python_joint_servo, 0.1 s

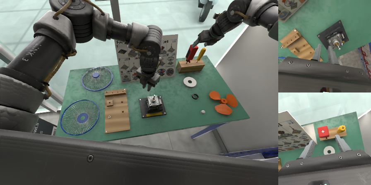R joints 97 26 -106 53 -56 5 107, 776 -296 260, 45 12 -88, 26 -97 0, 70. L joints 97 -1 -110 93 -70 6 153, 482 5 173, 0 0 -100, -51 -86 0, 22. Torso joints 815. Camera 119 7 696, 53 6 -85, 11 -99 0
right.servo_j([1.688, 0.449, -1.854, 0.932, -0.969, 0.095, 1.869])
right.gripper.move(0.070)
left.servo_j([1.690, -0.012, -1.914, 1.615, -1.219, 0.106, 2.664])
left.gripper.move(0.022)
torso.move(0.815)

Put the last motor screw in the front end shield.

right.servo_j([1.691, 0.449, -1.854, 0.932, -0.971, 0.097, 1.869])
left.servo_j([1.702, 0.120, -1.961, 1.720, -1.181, 0.078, 2.629])
torso.move(0.813)
